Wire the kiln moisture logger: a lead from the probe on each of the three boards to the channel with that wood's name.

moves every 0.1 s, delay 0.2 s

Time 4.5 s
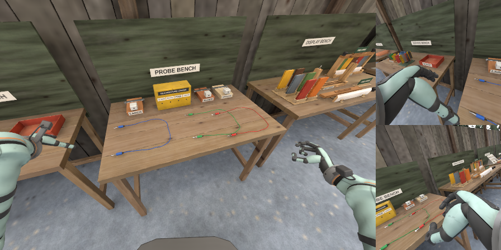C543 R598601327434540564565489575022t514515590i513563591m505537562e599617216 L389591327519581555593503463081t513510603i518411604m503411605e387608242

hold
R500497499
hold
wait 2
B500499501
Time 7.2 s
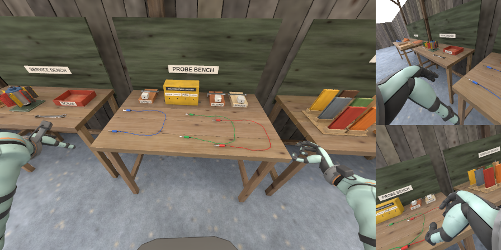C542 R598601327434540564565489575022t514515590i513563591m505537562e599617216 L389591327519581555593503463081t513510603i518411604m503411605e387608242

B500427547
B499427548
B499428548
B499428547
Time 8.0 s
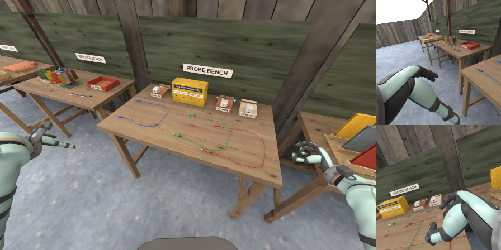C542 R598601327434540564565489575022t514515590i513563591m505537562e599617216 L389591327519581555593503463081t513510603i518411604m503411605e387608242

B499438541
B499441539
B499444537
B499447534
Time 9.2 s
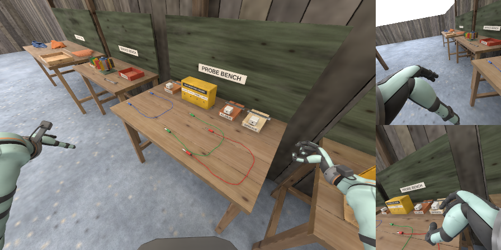C543 R597601327434540564565489575022t514515590i513563591m505537562e598617216 L389591327519581555593503463081t513510603i518411604m503411605e386608242

B499488508
B500493505
hold
hold
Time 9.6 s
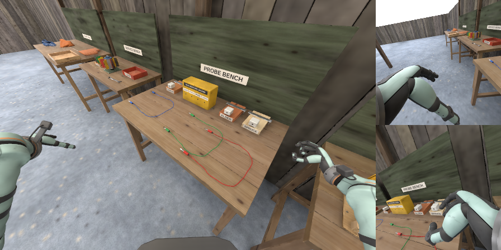C543 R597601327434540564565489575022t514515590i513563591m505537562e599617216 L389591327519581555593503463081t513510603i518411604m503411605e386608241

hold
hold
hold
hold
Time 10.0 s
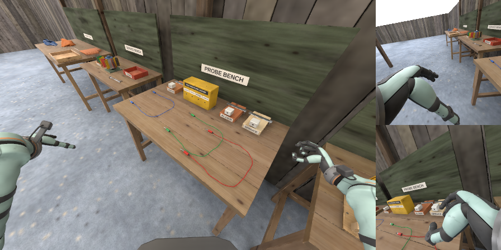C543 R598601327434540564565489575022t514515590i513563591m505537562e600617216 L389591327519581555593503463081t513510603i518411604m503411605e387608242

R500499500
R498498504501500497500
R495497511503499494500e502501509
R493496518505499491500e504501515
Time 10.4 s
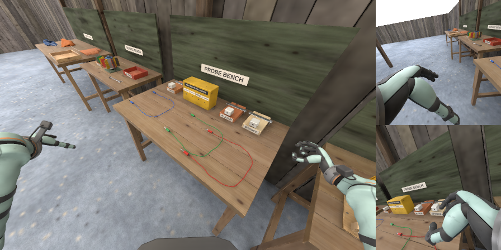C543 R598601327434540564565489575022t514515590i513563591m505537562e599617216 L389591327519581555593503463081t513510603i518411604m503411605e387608242

R490494524507499486500e504502521
R485491530510498482500e504502527
R480487535512498478500e504500532
R474484539515497474500e504498537
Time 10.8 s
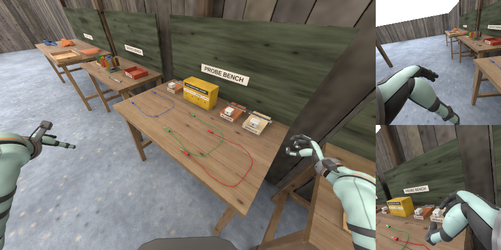C543 R595600335439545566561474575022t514515590i513564591m505537562e601617222 L389591327519581555593503463081t513510603i518411604m503411605e387608242

R467478540518496469500e504496541
R460472540521495464500e503494545
R451467538525494460500e503490548
R442463534529493456500e502485550
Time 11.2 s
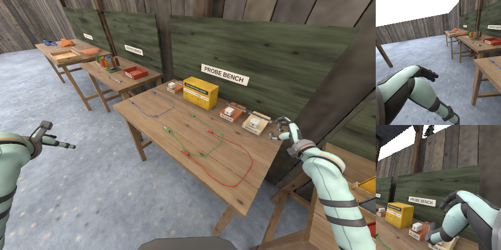C543 R584594353455550574540437567022t514515590i513564591m505537562e602617238 L389591327519581555593503463081t513510603i518411604m503411605e387608242

R434462527533492452500e502480551
R426463519537490449500e501475551
R421469510540489446500e500470550
R419477501543487443500e500465548
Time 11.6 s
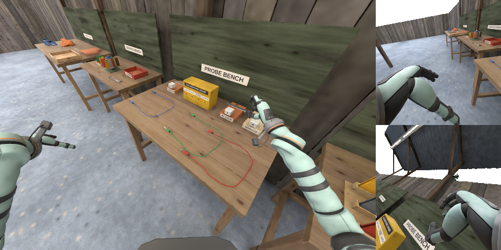C543 R563580367475541588490409539022t514515590i513564591m505537562e603611260 L389591327519581555593503463081t513510603i518411604m503411605e387608242

R422491494544485441500e500460545
R431505491545484439500e499456542
R444519491545484438500e498453537
R461531495544484437500e497451533
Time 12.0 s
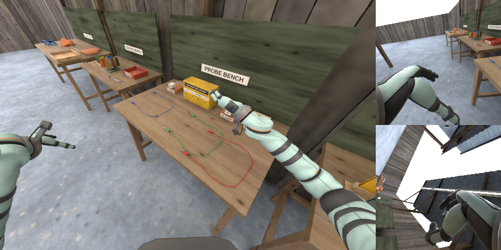C543 R525568371474494596414455474022t514515590i513564591m505537562e602597281 L389591327519581555593503463081t513510603i518411604m503411605e387608241

R477538501546482434500e494448531
R490540508549480432500
R501535514551477434500
R514526520549475436500
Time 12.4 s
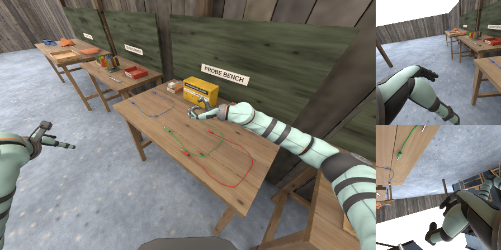C543 R504580368434476571435565461022t514515590i513564591m505537562e601576295 L389591327519581555593503463081t513510603i518411604m503411605e387608241

R527516525544475438500
R538504528538477441500e484448510
R545493530532480445500e485452506
R548484530527484449500e487459502
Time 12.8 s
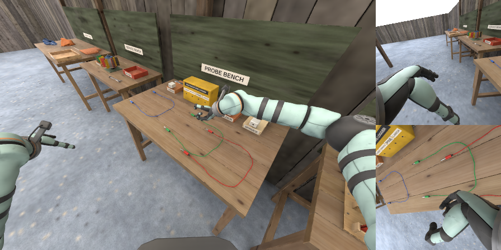C543 R507593374408511538517597514022t514515590i513564591m505537562e595554304 L389591327519581555593503463081t513510603i518411604m503411605e387607241

R546478527522487455500e489467500
R542473523517490462500e490472499
R536474518513493468500
R527478512509496476500
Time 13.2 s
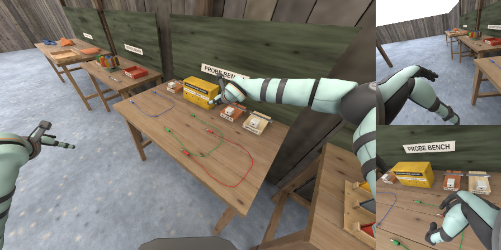C543 R530591389435569532567534566022t514515590i513564591m505537562e590535305 L389591327519581555593503463081t513510603i518411604m503411605e387607241

R517483507506498484500
R509491503503499492500
hold
hold
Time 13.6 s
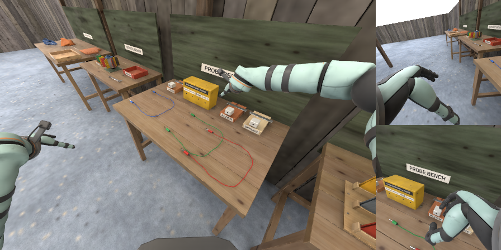C543 R544582396462584539568497574022t514515590i513564591m505537562e588527303 L389591327519581555593503463081t513510603i518411604m503411605e387607241

hold
hold
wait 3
R501500498 L501499499
R501503498 L501503499
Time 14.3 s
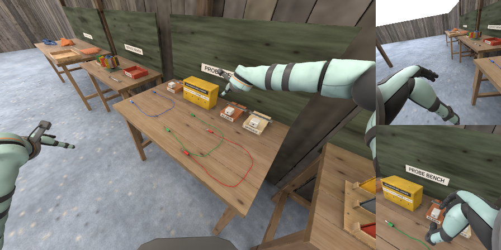C543 R545581396463584540567495574022t514515590i513564591m505537562e588527303 L389591327519581555593503463081t513510603i518411604m503411605e387607241

R501509499e501512503 L501508499e501510502
R501515500e503520504 L501514499e500517504
R501520500e504525505 L500519500e499522505
R500522500500500500500e504525505 L500521501500500500500e499523503
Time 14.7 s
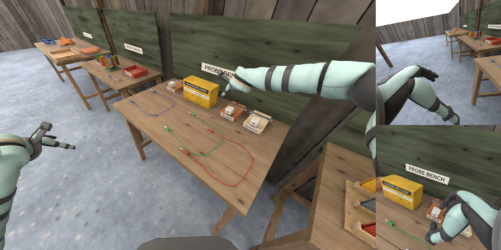C543 R545582396463584540567495574022t514515590i513564591m505537562e588527303 L389592326519581555593503463081t513510603i518411604m503411605e387608241

R500526499e504527506 L501526500e501525500
R500523499e504526506 L501524498e500523499
R501520498500500500500e504524505 L500520498500500500500e498521501
R501519498e504523505 L500518499e497520503
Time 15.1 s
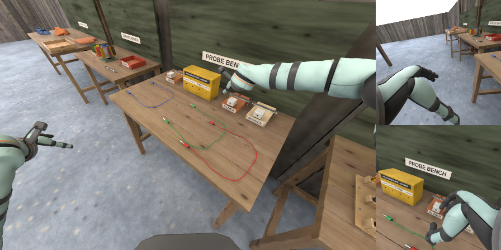C545 R545583391463584539568495574022t514515590i513564591m505537562e590526300 L389592321520581555593502463081t513510603i518411604m503411605e388606235

R501519499e504523505 L501519499e497520503
R500520500e504524506 L501520499e496520502
R500520500e504525506 L500520499e495520502
R501522499e505526506 L500521499e495520501
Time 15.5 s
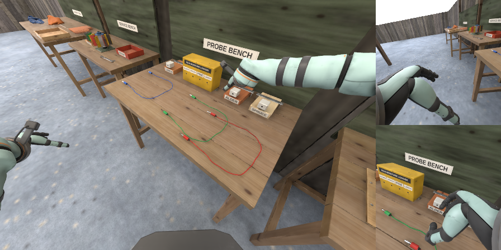C548 R545582386463584539568495574022t514515590i513564591m505537562e593526297 L389591316520582554593502463081t513510603i518411604m503411605e387605230

R501522498e505526506 L501521499e495519501
R501519499e505525506 L501519499e494517501
R500518499e505525506 L501518499500500500500e493516501
R500518499e505525506 L500518499e492515501
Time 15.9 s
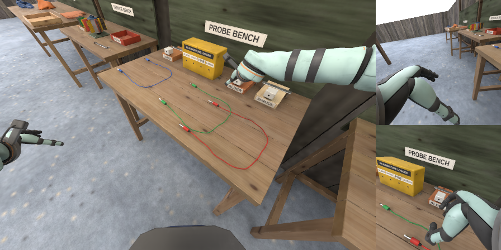C551 R545580379463584539568495574022t514515590i513564591m505537562e596524292 L390589310520582554593502463081t513510603i518411604m503411605e385602223

R501519499e505525506 L500518499e491514500
R501518498e506526506 L499518498e484503494
R500518498e506527506 L496518496500498501500e465465475
R500516498e505526506 L496515496e456417467
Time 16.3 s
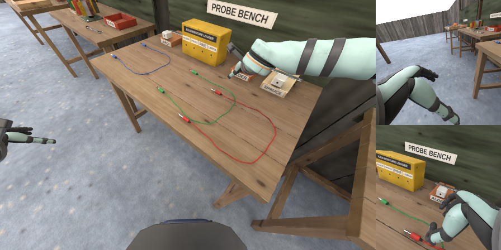C554 R546577372463584539568495573022t514515590i513564591m505537562e599523288 L390586303520582554593502463081t513510603i518411604m503411605e381596216

R500511498e504521505 L500511497501500500500e468402477
R501510498e505522505 L504511499e488415493
R501508499e505523505 L506510501500502499500e501432503
Re504515503 L505505501e507444507
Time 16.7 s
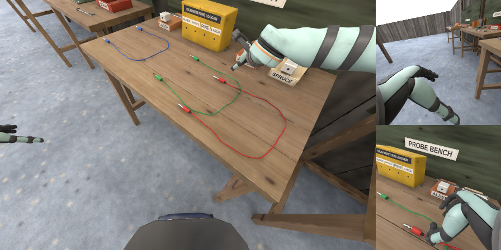C556 R546573366463584540568495573022t514515590i513564591m505537562e602523284 L388582296518581555594503465081t513510603i518411604m503411605e367558199

R501497498501500500500 L502499499e505463505
Le502484505
hold
hold
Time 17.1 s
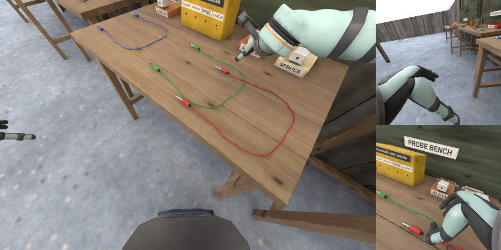C559 R546567361463584540568495573022t514515590i513564591m505537562e604521280 L390577292520581555593502463081t513510603i518411604m503411605e368527195

hold
R497511504t501505500i501495500
R493522507
R490530509500499501500t500501500i500500501
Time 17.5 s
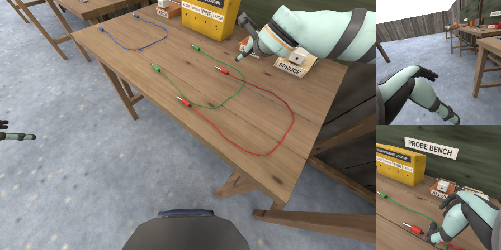C559 R546567362464584540568494573022t514515590i513564591m505537562e604522280 L390577293520581555593502463081t513510603i518411604m503411605e369526195

R489532510t500507498i501494498m500500499
R490530508t500499500i500499500m500499500 L501499499
R492525507t500502499i501495498m500500499
R495519505t501509497i502489496m500500498
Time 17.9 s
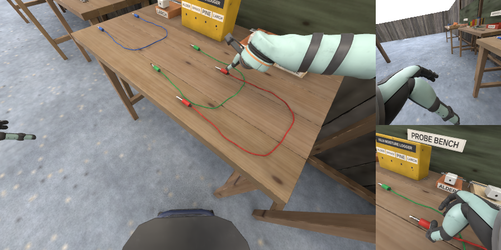C559 R542579366463584540567495574017t514519590i514560591m505537562e600528285 L390577293519581555593503463081t513510603i518411604m503411605e369526195

R497514502t500500501i500501501m500501500
R499507501i499504502m500500501
hold
R500499499
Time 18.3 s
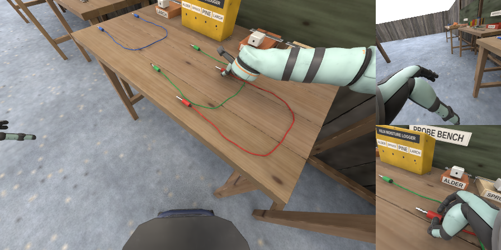C559 R539589368463584540567495574008t515525589i515553590m505537561e596534289 L390577292519581555593503463081t513510603i518411604m503411605e369526195

hold
Rt500499500
hold
R501500499
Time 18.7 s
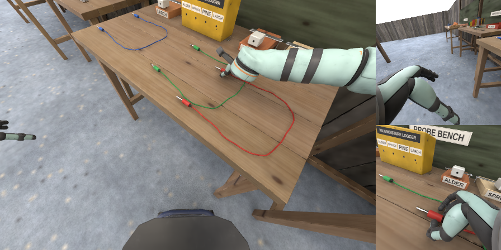C559 R539589369463584540567495574014t514521591i514559591m505537562e596534289 L390577293519581555593503463081t513510603i518411604m503411605e369526195

R501502499
R501503499
R501502499
R501503499
R501504499
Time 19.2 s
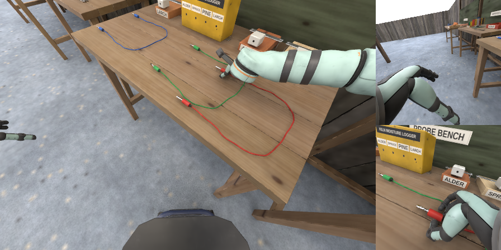C559 R539590369463584540567495574015t514520591i514559591m505537562e596535289 L390577293519581555593503463081t513510603i518411604m503411605e369526196

R501499500
R500498500
Rt498499500m500500501
hold
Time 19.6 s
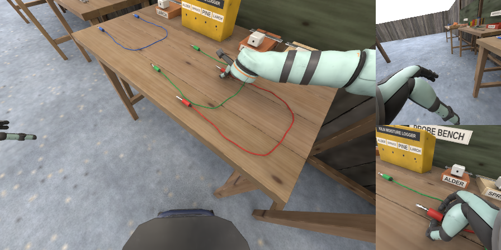C559 R539590369462584539567495574015t515520590i514559591m505537562e596535289 L390577293519581555593502463081t513510603i518411604m503411605e369526196

hold
hold
Rt499500501
Rt500504500i500495500
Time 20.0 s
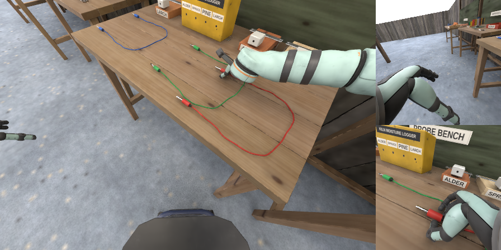C559 R539590369463584540567495574015t514520590i514559591m505537562e596535289 L390577293519581555593503463081t513510603i518411604m503411605e369526196

hold
Rt501505500
Ri501495500
Ri500495500
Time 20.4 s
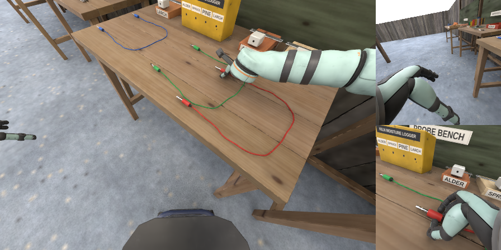C559 R539590369463584540567495574012t514522590i514556592m505537563e596535289 L390577293519581555593503463081t513510603i518411604m503411605e369526196

Rt500497500i501495500
Rt499496500i500495500
Ri500497500
Rt500503499i501498498m500500499
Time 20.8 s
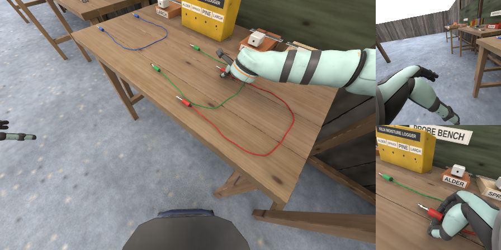C559 R539590369463584540567495574007t515523590i515550592m505537563e596535289 L390577293519581555593503463081t513510603i518411604m503411605e369526196

Rt500507498i501496497m500500497
R501498499t500506499i500498498
R501497499i500497499m500500497
R500494499t500504499i500496499m500500497
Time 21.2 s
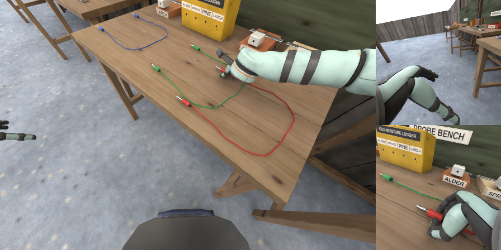C559 R539590369463584540567495574006t515524590i516548591m505537562e596535289 L390577293519581555593503463081t513510603i518411604m503411605e369526196

R500490499i501495498
R501485499t501505498i501494498m500500497
R501481499
R501478498
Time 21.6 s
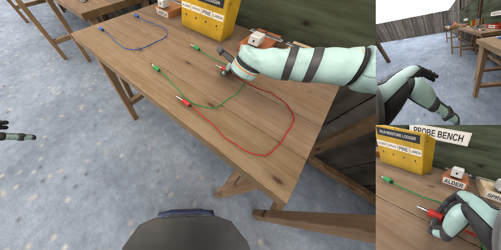C559 R539587369463584540567495574005t514525590i515548591m505537558e596533289 L390577292519581555593503463081t513510603i518411604m503411605e369526195

R501479498m500500498
R501484498
R501492499
Rm500501498
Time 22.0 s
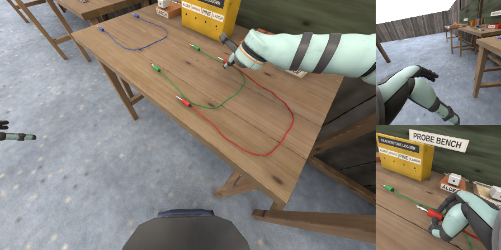C559 R539579368463584540567495574004t515525590i515548592m505537555e597529288 L390577293519581555593503463081t513510603i518411604m503411605e369526196

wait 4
R501498499
hold
hold
R505497503498503502500
R508496507496507503500
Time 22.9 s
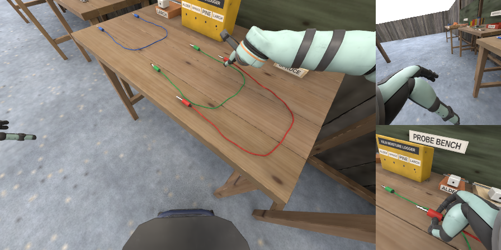C559 R539578368463584540567495574005t515526590i515548592m505538553e597528287 L390577293519581555593503463081t513510603i518411604m503411605e369526195

R508497507495510505500
R507497505494513507500
R506497505493515508500
R506497505493515508500
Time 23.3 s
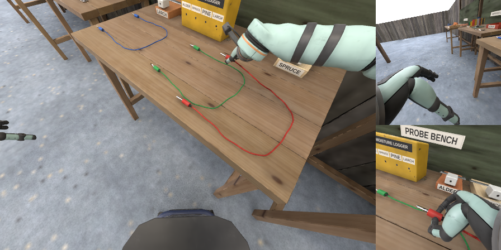C559 R541577371462584539574502567005t515526590i515548592m505538553e595528288 L390577293519581555593503463081t513510603i518411604m503411605e369526195

R507497504494515509500
R506497504495515509500
R506498504495515509500
R506498504496515510500t500505498i501494496
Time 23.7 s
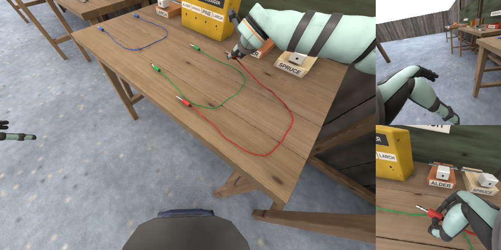C559 R544577374460583539586519548005t515526590i515548592m505538553e592528290 L390577292519581555593503463081t513510603i518411604m503411605e369526195

R507498505497515510500t500506498i501493496
R507497505497515510500t500507497
R506497504497515511500i502492496
R506498504498515511500t501508496i502491495
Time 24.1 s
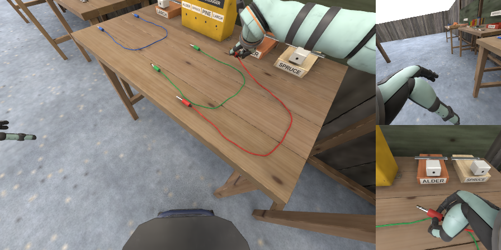C559 R546576376458580542590533529005t515526590i515548592m505538553e589529292 L390577292519581555593503463081t513510603i518411604m503411605e369526195

R507498504499515511500t501509496
R507498504500515511500
R506498504500515511500i501490494
R506498503501515511500t502509496
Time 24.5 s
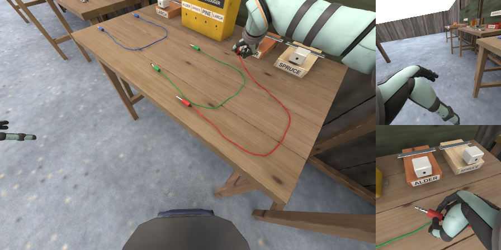C559 R549576379455574551586550503004t514526590i516548592m505538553e588531293 L390577292519581555593503463081t513510603i518411604m503411605e369526195

R506498504502515510500t502506497i501493496m500500499
R506498504502515510500t501505498i501494497
R505498503502515511500t501505498
R505499503503515511500
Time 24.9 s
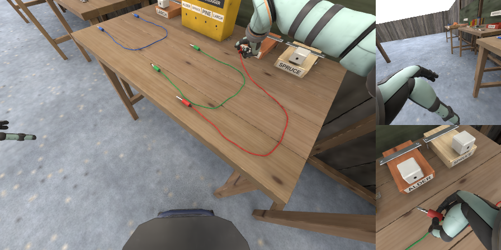C559 R551575381456567560577562487004t514526590i515548591m505538553e588533293 L390577292519581555593502463081t513510603i518411604m503411605e369526195

R506499504504515510500
R506499504505515510500
R505499503505515510500
R505499504506515509500
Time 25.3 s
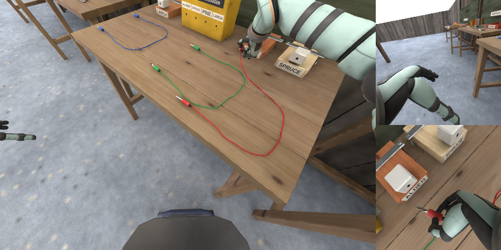C559 R553575384462557572561574473004t514526590i515548592m505538552e589536293 L390577292519581555593503463081t513510603i518411604m503411605e369526195

R505499504506514508500
R506500504505512507500
R509501507503507505500
R511502510502503502500
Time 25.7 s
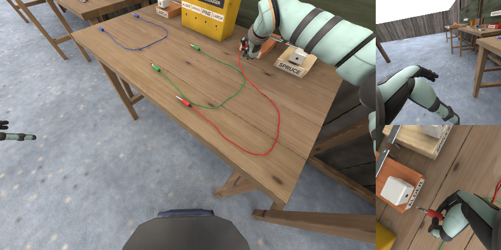C559 R555575386472546584543584468004t514526590i515548592m505538552e590539292 L390577292519581555593503463081t513510603i518411604m503411605e369526195

R508501507
hold
hold
hold
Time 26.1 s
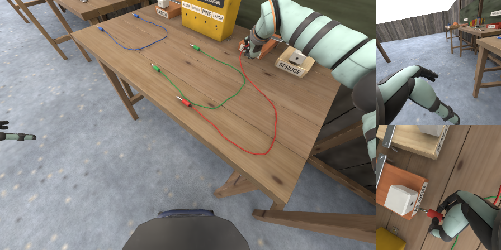C559 R559576391478541588535588468004t514526590i515548592m505538552e589541293 L390577292519581555593503463081t513510603i518411604m503411605e369526195

R500499498500501501500
R501499499498504502500
R502499501497506503500
R503499502498504502500
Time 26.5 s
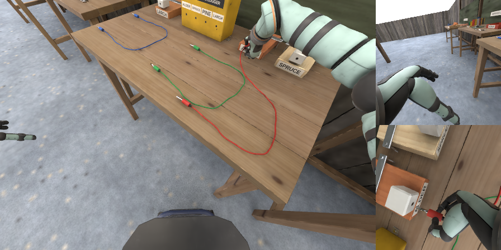C559 R559576391478541589535588468004t514526590i515548592m505538552e589541293 L390577292519581555593503463081t513510603i518411604m503411605e369526195

R503499502
R504498502
R505498502
R504498502
